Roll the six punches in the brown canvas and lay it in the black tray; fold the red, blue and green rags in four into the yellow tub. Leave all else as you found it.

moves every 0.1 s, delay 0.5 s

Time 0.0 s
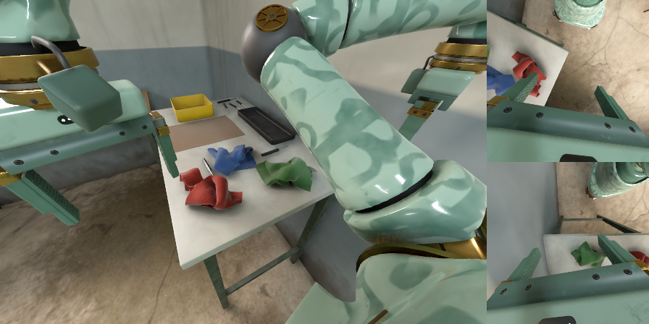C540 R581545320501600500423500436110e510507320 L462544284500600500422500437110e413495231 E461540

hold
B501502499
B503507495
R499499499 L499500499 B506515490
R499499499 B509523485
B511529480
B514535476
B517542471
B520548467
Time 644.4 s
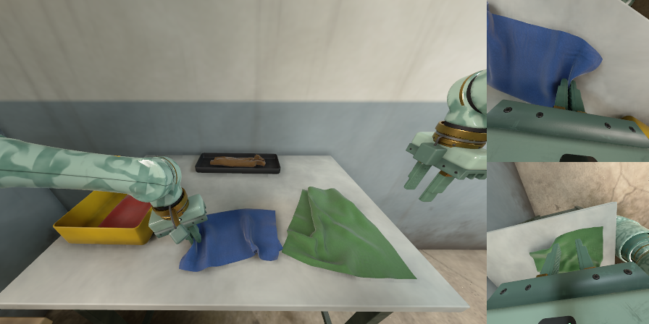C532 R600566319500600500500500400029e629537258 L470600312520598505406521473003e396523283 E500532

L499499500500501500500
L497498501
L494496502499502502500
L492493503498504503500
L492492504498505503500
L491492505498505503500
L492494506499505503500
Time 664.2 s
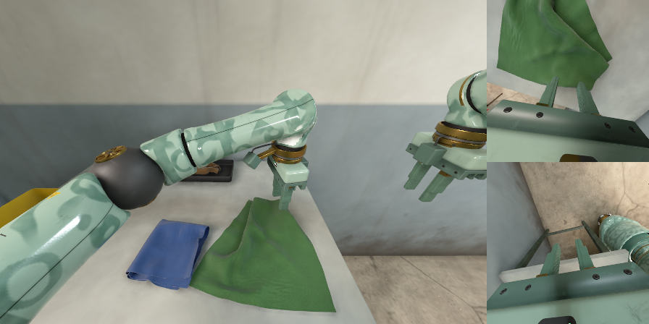C532 R600566319500600500500500400029e629536258 L523576323501600500483500599036e457538297 E500532

R484500510500489500500 L491499509500502500500
R481501512501487500500 L489499510500502500500
R480501513501486500500 L488499510500502500500
R480501512500486500500 L488500510500503500500
R481501512500486500500 L488500510500503501500
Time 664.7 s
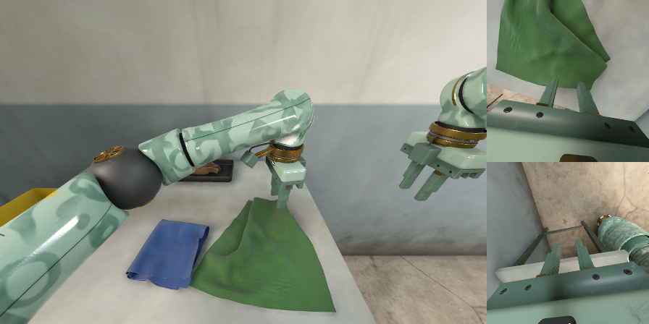C532 R597567321500600499506499400029e628537260 L522576324501600500484500599036e456538297 E500532

R481502512500486500500e489498513 L489500510500502501500
R481502512501486500500 L490500510500502500500
R481501513501486500500 L489501510500503500500
R480501513500486500500 L490502510499503500500
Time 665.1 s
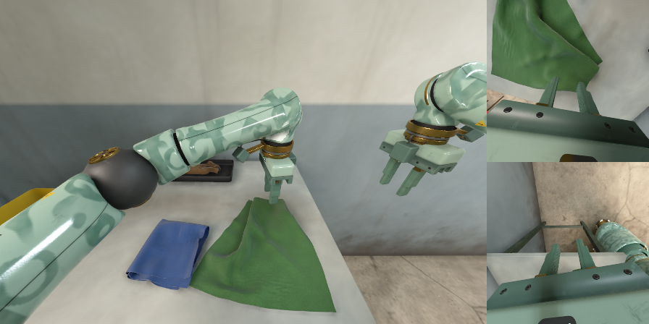C532 R590567326500600500524500403032e623537266 L518576329501600500487500599036e454539298 E500532

R480502513500486500503 L491503510499503500497
R480504512501486500500 L492503511499503500500
R480504512501487500500 L492504511499503500500
R481504513500487500500e484500513 L494504511499503500500
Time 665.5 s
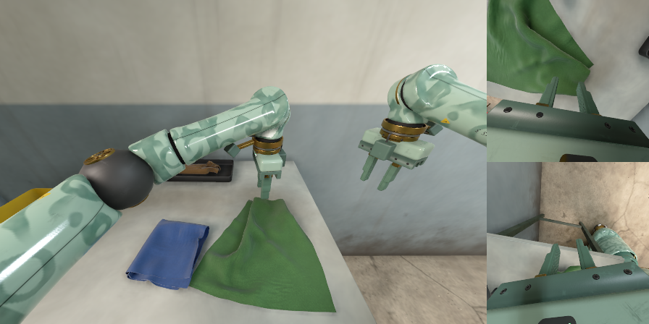C532 R582568331500600500544500410032e618537273 L513577333500600500491500600036e452539298 E500532

R480504514500486500500 L494505511498503500500
R480504514501486500500 L493506511498504500500
R481505513501486500500 L494506511499504500500
R483504511501488500500 L495504511499503500500
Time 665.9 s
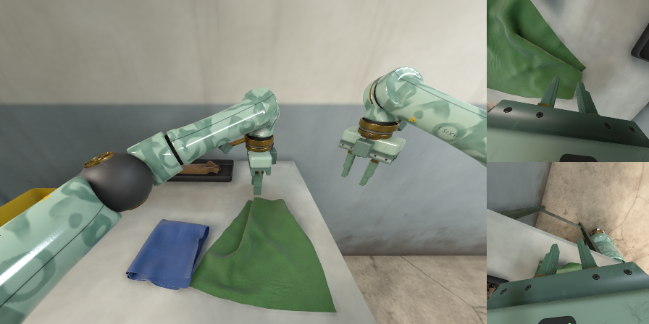C532 R573569337500600500562500421035e611538280 L509578338500600498495502600033e451541299 E500532

R485504509500490500500 L495503509499502500500
R489502507500492500500 L496502506499502500500
R492501505501495500500 L498502504
R497500502501498500500
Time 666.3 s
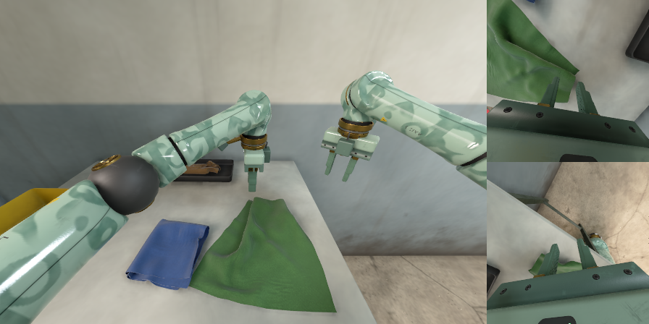C532 R565571343500600500576500436035e603539286 L506580343500600495501505600033e454542298 E500532

hold
R500499499 L499499499
hold
hold
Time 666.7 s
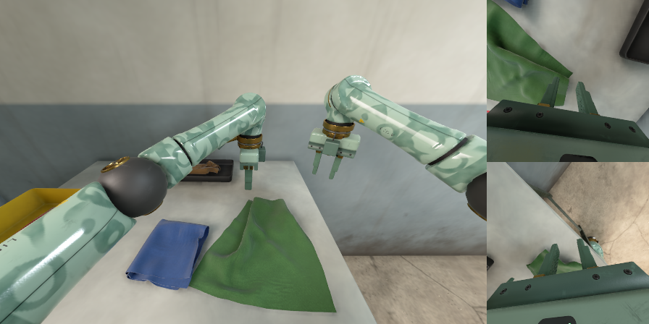C532 R558573347500600499586500449035e597541290 L504582347500600493505507600033e458542297 E500532

hold
hold
R500499499
R500498499
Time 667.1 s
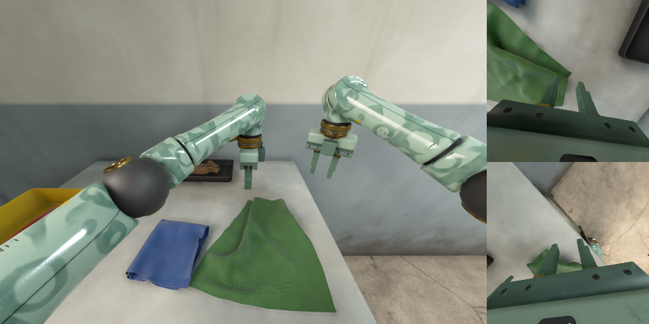C532 R558574348500600500587500450035e596542291 L504582348500600493505507600033e458542297 E500532

hold
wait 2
L500510499500499500503
L500521498500497500500
L500525498500497500500
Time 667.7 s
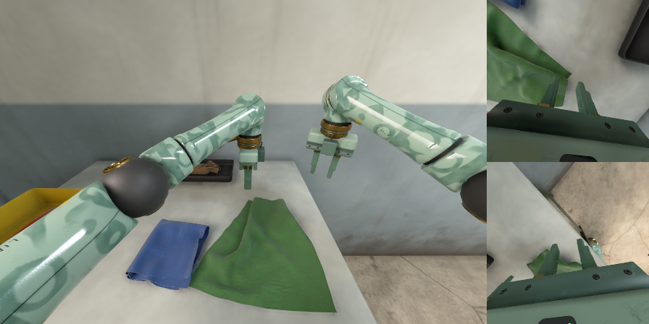C532 R558573348500600500587500450035e596542291 L504582348500600493505507600033e458542297 E500532

L500523498501497500500
L500515498
L499504499500499500500
hold
hold
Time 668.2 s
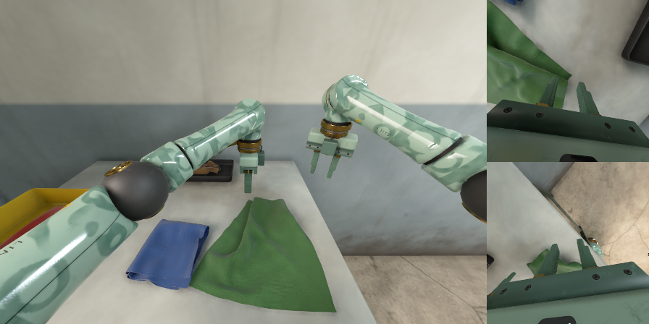C532 R558573348500600500587500450035e596542291 L504587348500600493503507600036e457545298 E500532

L501505499
L501511499
L500513499
L500511499
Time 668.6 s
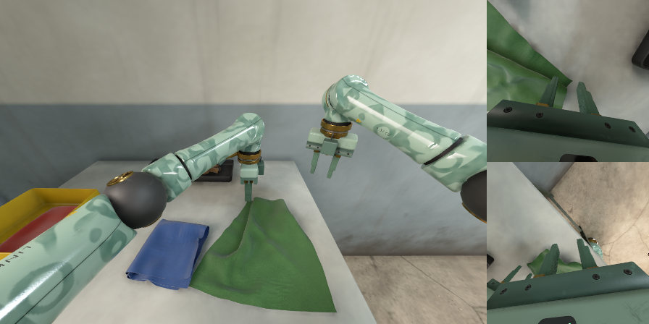C532 R558573348500600500587500450035e596542291 L504594347500600493500507600036e455549298 E500532

L500507499
hold
hold
hold
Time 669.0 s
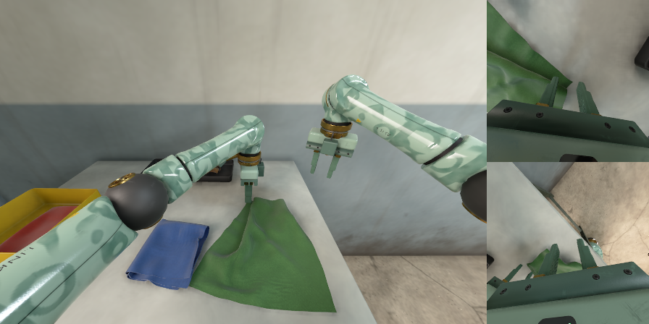C532 R558573348500600500587500450035e596542291 L504596347500600493500507600036e456551298 E500532

hold
L500500499
L500501499
hold
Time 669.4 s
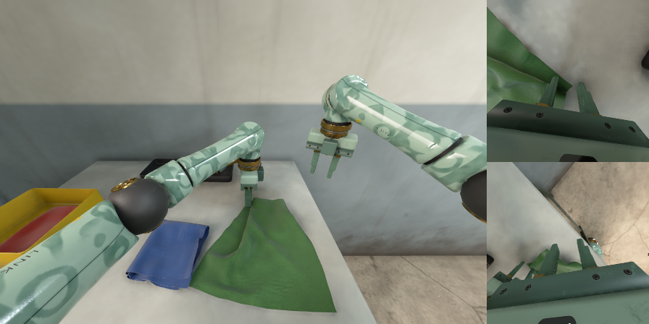C532 R558573348500600500587500450035e596542291 L504599347500600493500507600036e455553298 E500532

L500501500
L500502499
L500502498500500500497
hold
L499502497500500500495
L499501497
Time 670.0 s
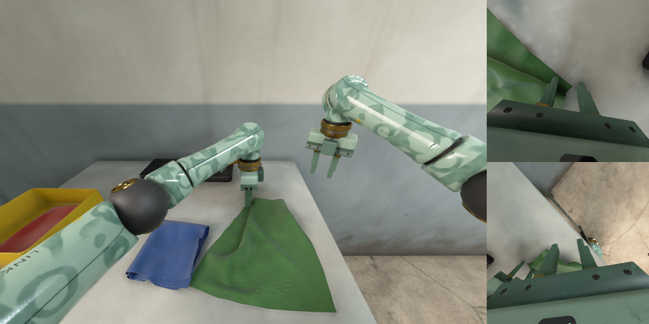C532 R558573348500600500587500450035e596542291 L504600347500600493500507600036e455553298 E500532

L499501496499500500496
hold
L500501497499500501493
L500501496
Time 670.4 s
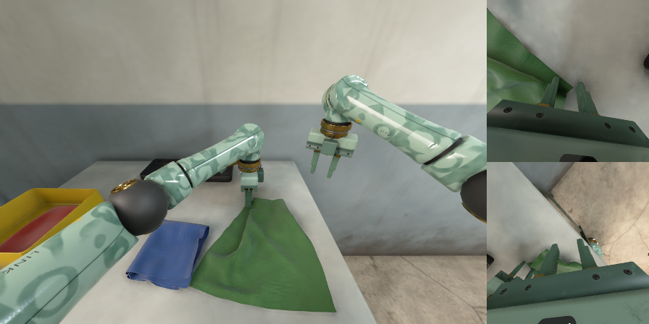C532 R558573348500600500587500450035e596542291 L504600347500600494500506600029e455553298 E500532

L500501496500500500497
L500501496
L500501496499500500495
hold
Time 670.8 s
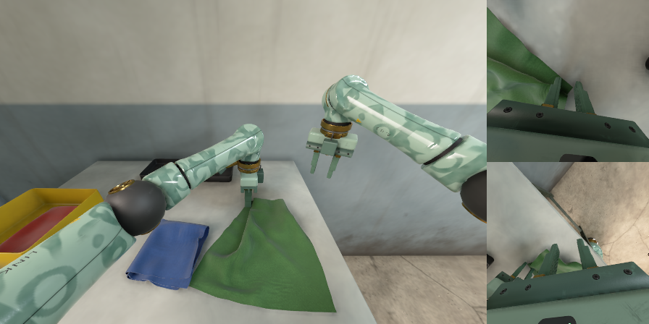C532 R558573348500600500587500450035e596542291 L504600346500600493500507600019e454554298 E500532

L500501497500500500497
hold
L499501497500500500497
L499500497
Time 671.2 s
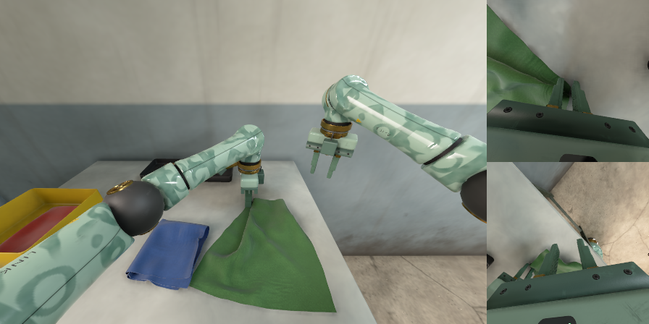C532 R558573348500600500587500450035e596542291 L504600345500600494500506600012e453554298 E500532

L499501497
hold
L500500498
hold
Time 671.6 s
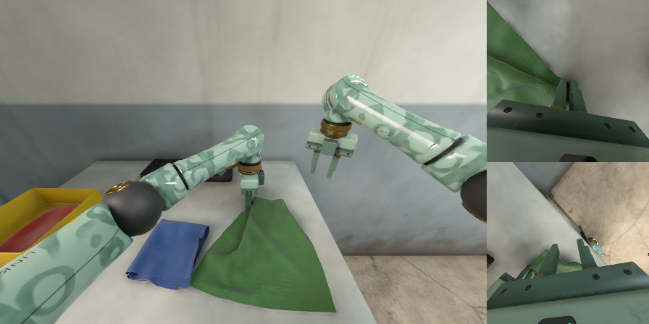C532 R558573348500600500587500450035e596542291 L504600344500600494499506600002e452555298 E500532

L500501499
hold
hold
hold
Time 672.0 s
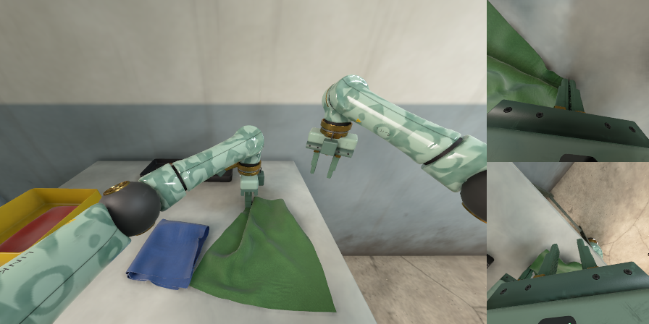C532 R558573348500600500587500450035e596542291 L504600343500600493499507600002e451555298 E500532

R500500500500501500500 L499500499
R499500499500503500500 L498500500
R498500499500506500500 L498499501501501500500
R497499499500508500500 L497497501
R496499500500510500500 L496496501502501500500
R496499500500511500500 L496495502
R496499499500512500500 L496495502502500500500
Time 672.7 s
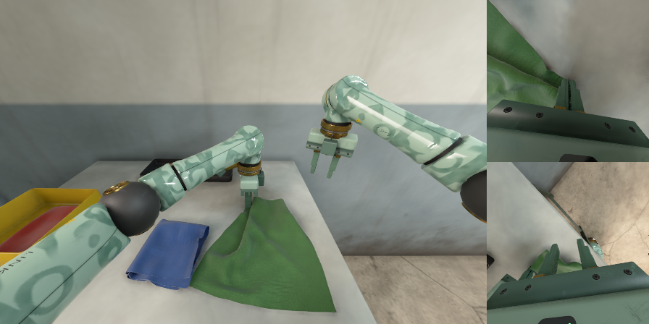C532 R558573348500600500586500449035e596542291 L504600343500600493499507600002e451555298 E500532

R496500499500513501500 L496495501502500500500
R496500499500512501500 L496495501502501500500
R496500499500512500500 L496496501
R496499499500512500500 L495497501501500500500
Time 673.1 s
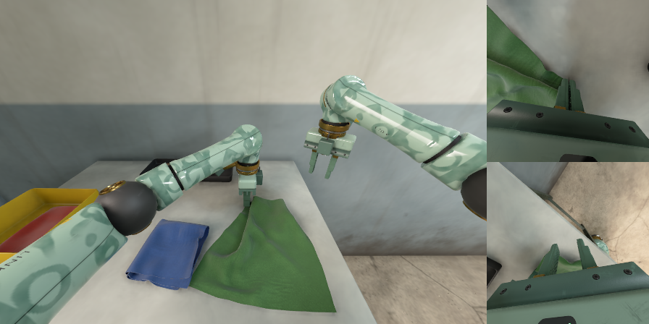C532 R556573348500600500579500438035e595540291 L503599344500600495501505600002e449555298 E500532

R496499500500512500500 L495497501501500500500
R496500500500512500500 L495497501501501499500
R496500499500512500500 L495497501501501499500
R495499499500512500500 L495498501501501499500
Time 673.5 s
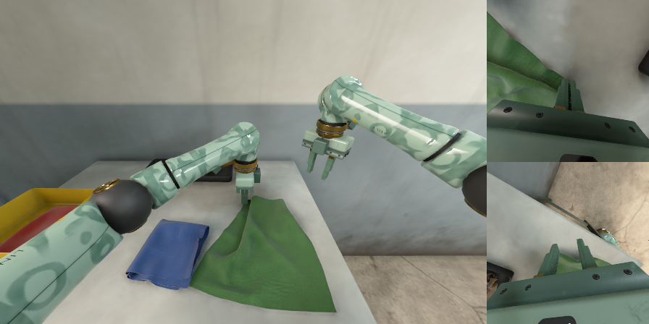C532 R555574348500600500566500425035e595539291 L501597344500600498502502600002e447554299 E500532

R495499499500512500500 L495498501
R496499499500511500500 L495499501500500498500
R496500499500512500500 L495499501500501498500
R495500499500512500500 L494499501500501498500
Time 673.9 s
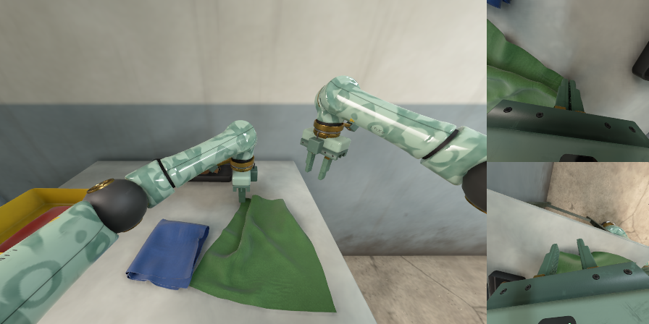C532 R553574348500600500551500414035e594537291 L499596345501600499502501600002e444554299 E500532

R494501499500512500500 L495498501
R493501499500512501500 L495498501500501499500
R493502499500512501500 L495499502500501498500
R492502498499512500500 L494499501
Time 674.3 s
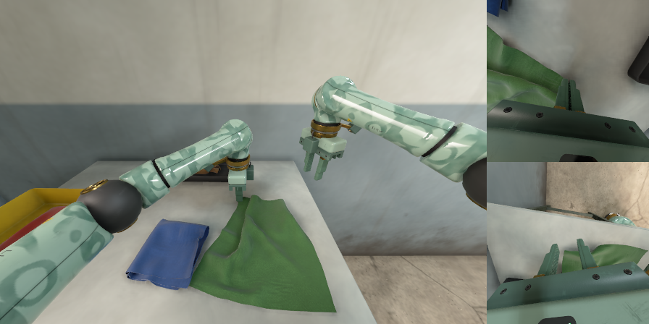C532 R551574348500600500535500406035e593536291 L497596346503600500503500600002e442555299 E500532

R492502498499512500500 L494499501500500499500
R492502498499512500500 L495499501500501499500
R492503498499512500500 L495499501500501498500
R492502499500511501500 L495498501
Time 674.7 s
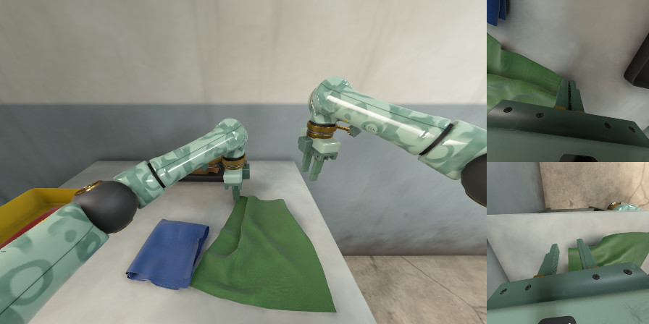C532 R548574348499600499517500402035e592534292 L494596347505600500505500600002e439555299 E500532

R492502499500512501500 L495498501501501498500
R493502498499512500500 L495498501
R492502498499512500500 L494499501500501499500
R491503498499512501500 L494499501500501499500
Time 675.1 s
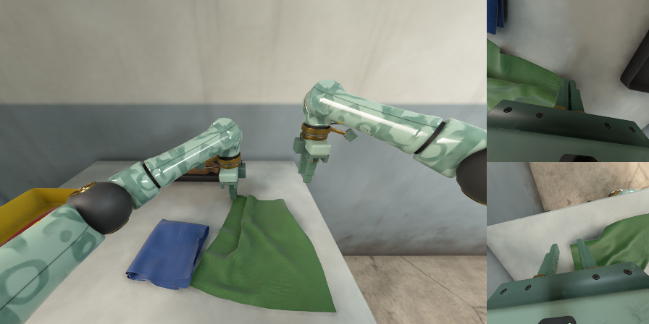C532 R545576347499600498499498400035e590533293 L492595347507600500506500600002e437556299 E500532

R492503498499512501500 L495499501500501498500
R492502499499512500500 L495499501
R492502499500512500500 L495498501500500499500
R492502498500512500500 L494498501500501498500
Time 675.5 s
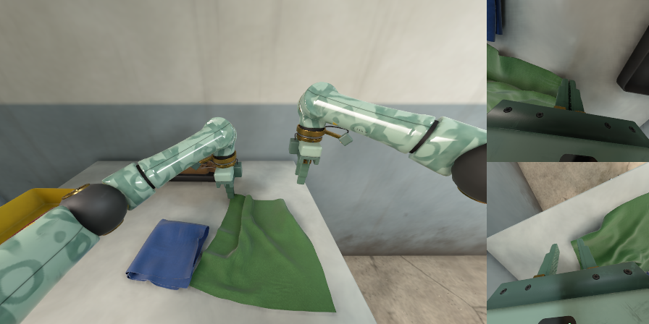C532 R542577347499600497481497402035e589533293 L490595348510600500507499600002e434556299 E500532

R492502498499512501500 L495498501
R492502498499512501500 L495499500500501499500
R492502498499512500500 L495499501500501499500
R492502498499512500500 L495499501500500498500
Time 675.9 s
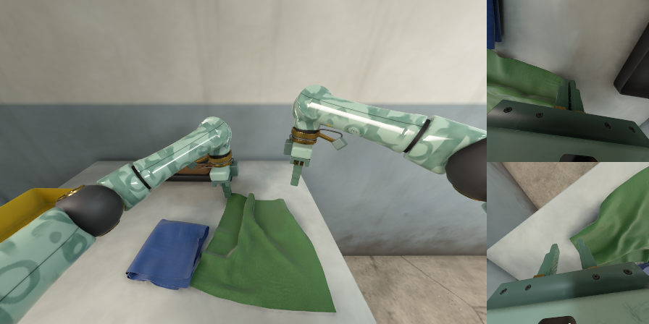C532 R538578347498600496464495407035e586532294 L488595349512599500508499600002e432557298 E500532

R492502499499511500500 L494498501500500498500
R493502499500510500500 L495499501
R494502499500509501500 L497499500500501499500
R496501499500507501500 L498499500
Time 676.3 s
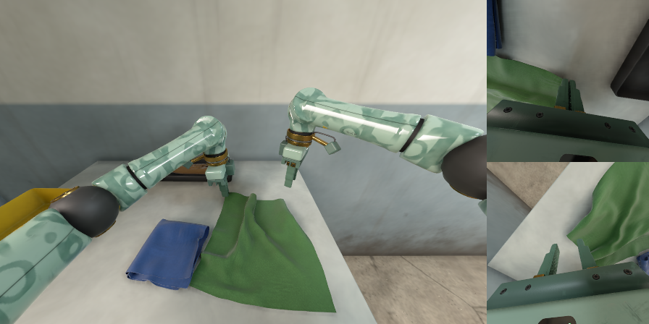C532 R535580346496600495447494415035e585531294 L485594349514599500509499600002e430557298 E500532

R497500499500505500500 L498499500
hold
hold
hold
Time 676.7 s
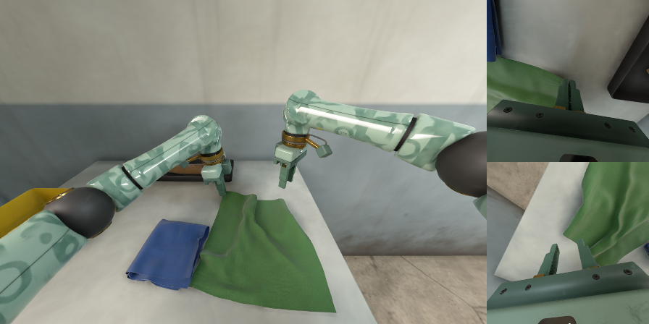C532 R531581346496600495434493425035e583530295 L483594350516599499510499600002e428558298 E500532

R500503499500498500500
R501508499500497500500
R501514499500495500500
R502518500500493500503
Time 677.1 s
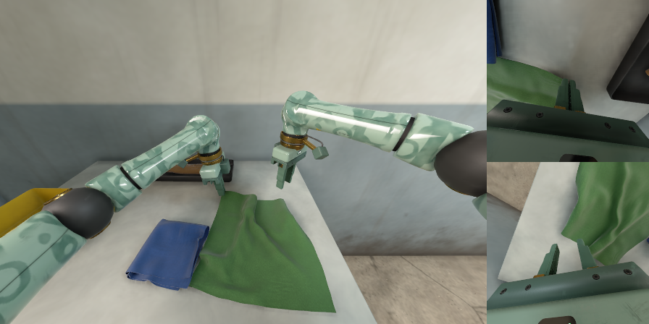C532 R530581346495600495430493429035e582530295 L483594350517599499510499599002e427558298 E500532

R502520500500492500500
R502519500500492500500
R502515500500493500500
R502510500500496500500
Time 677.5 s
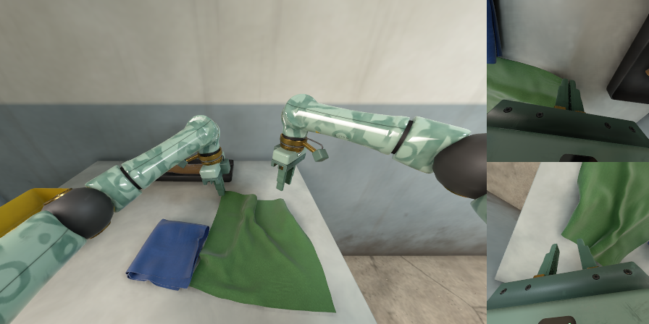C532 R531584346495600495432493427035e582531295 L483594350517599499510499599002e427558298 E500532

R501505499500498500500
hold
hold
R500504499
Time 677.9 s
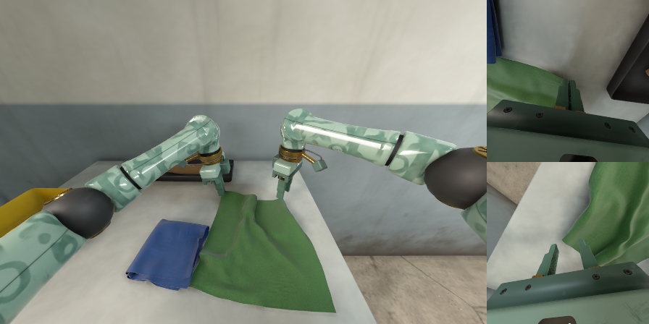C532 R531592346496600494441493419038e583537296 L483594350517599499510499599002e427558298 E500532

R500509500
R500512500
R499511499500501500500
R500507499
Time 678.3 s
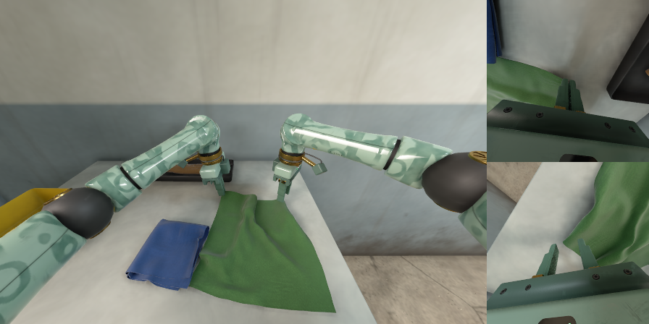C532 R532594346496600494444493418038e583539296 L483594350517599499510499599002e427558298 E500532

hold
hold
hold
hold
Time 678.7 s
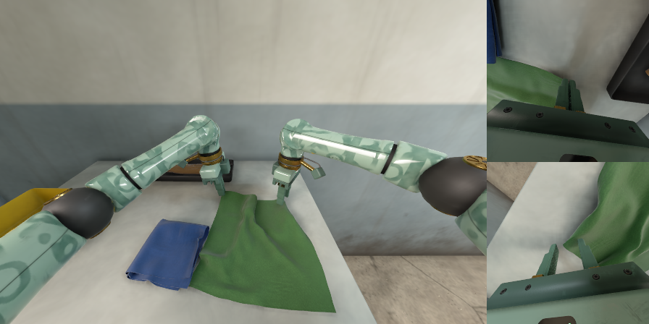C532 R532598346496600494443493418038e583541296 L483594350517599499510499599002e427558298 E500532

hold
R500500499
R499501499
R499502499
R500502500
R500502500
R500502499501500500496
R499502498
